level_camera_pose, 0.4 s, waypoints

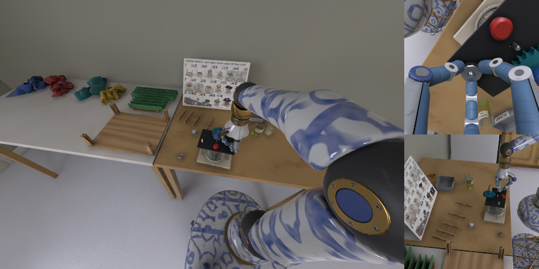R 129 481 336, 0 100 0, -1 0 100, 23, tips 0 -19 146, 17 9 144, -17 10 145. Base. Camera 624, 0 77 64, 100 0 0
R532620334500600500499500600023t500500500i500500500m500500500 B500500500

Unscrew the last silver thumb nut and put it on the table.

R532620334499600501425499566008t500514493i486492492m515491491
